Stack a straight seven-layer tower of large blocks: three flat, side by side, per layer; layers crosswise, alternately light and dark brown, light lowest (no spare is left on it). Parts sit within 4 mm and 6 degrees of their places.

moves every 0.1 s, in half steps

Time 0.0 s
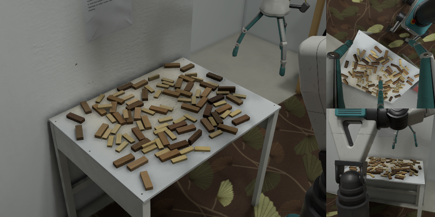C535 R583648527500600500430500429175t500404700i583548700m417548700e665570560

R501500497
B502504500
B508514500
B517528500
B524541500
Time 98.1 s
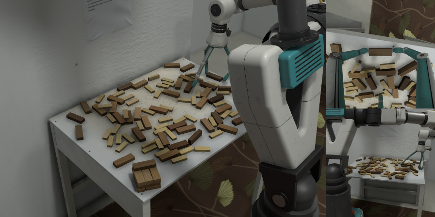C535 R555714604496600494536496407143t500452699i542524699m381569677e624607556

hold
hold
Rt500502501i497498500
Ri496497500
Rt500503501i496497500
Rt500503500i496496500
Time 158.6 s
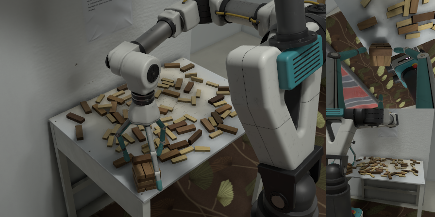C535 R490697462502600493597496476150t500445699i544526699m381569677e535612542

Rt500504500i499499500
Rt500506500
hold
hold
hold
R500482500
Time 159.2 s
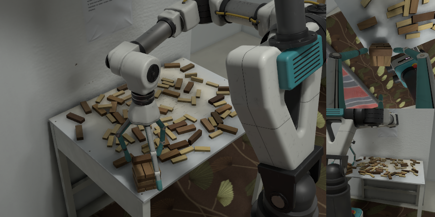C535 R490697462502600493597496476145t500451699i543525699m381569677e535612542

R506466508
R524460532500496500500
R545470562500492500500
R570484601500488500500
R590492629500484500500e654478579
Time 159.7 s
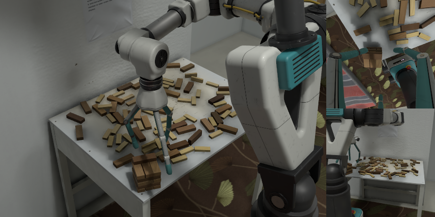C535 R497691473502600493598497480145t500451699i543525699m381569677e544608548

R604498646502482499500e683476579
R610500654502480499500e699476566
R613502655502480499500e708480549
R611502656501480497500e710484532
R611502656501482497500e710484514
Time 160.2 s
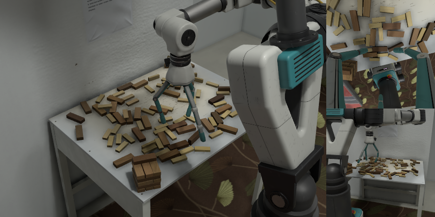C535 R518691504503600493600497493145t500451699i543525699m381569677e582604561

R611502656501482497500e705486497
R611512656502482499500e694490480
R611524656502480499500e678496468
R609540657502480499500e658502461
R609552657502480499500e636506457
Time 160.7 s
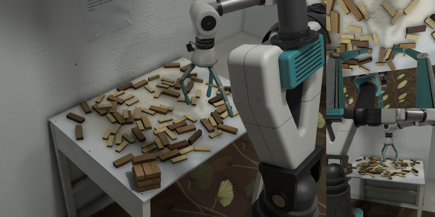C535 R540695536504600494600497506145t500451699i543525699m381569677e619602558

R608558655502480499500e613506457
R604556646502482499500
R587548619502484499500
R564538586
R535522549
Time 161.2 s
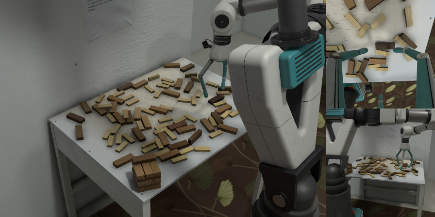C535 R557705561505600494599496516145t500451699i543525699m381569677e637603551

R517512523502496499500
hold
hold
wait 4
R498498496
hold
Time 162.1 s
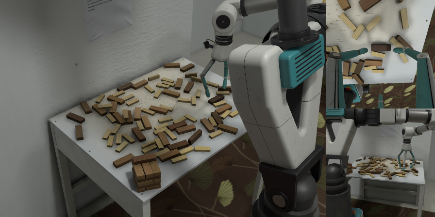C535 R559706563505600495598496517145t500451699i543525699m381569677e638603551

hold
hold
hold
R500510500
R500522500501502502500
R500536500
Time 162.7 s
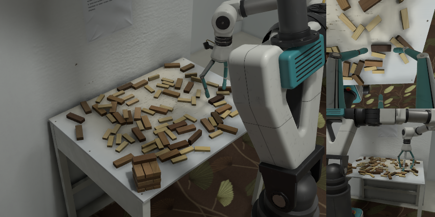C535 R558707563505600495598496517145t500451699i543525699m381569677e637604551

R499544498
R501540497500500500500
R501532497
R501520497
hold
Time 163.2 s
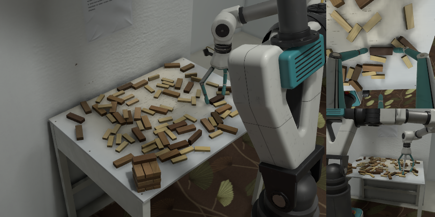C535 R558714563504600495599496517145t500451699i543525699m381569677e636605551

hold
hold
hold
Rt500505500i496498500
hold
hold
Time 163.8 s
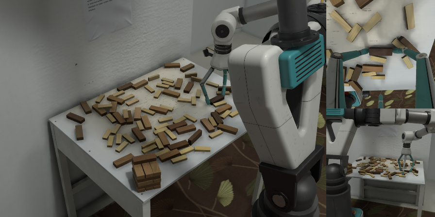C535 R558714563504600495599497517140t500455699i540523699m381569677e636606552

hold
Rt500502501i497498500
Ri496497500
Rt500502501i496496500
Ri496495500
Rt500503500
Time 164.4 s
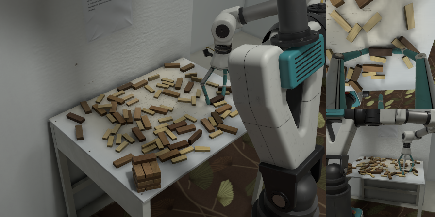C535 R558714563504600495599497517139t500455700i538522700m381569677e636606552

Rt500504499
Rt500504498i498495499
Rt500504497i499495499
hold
hold
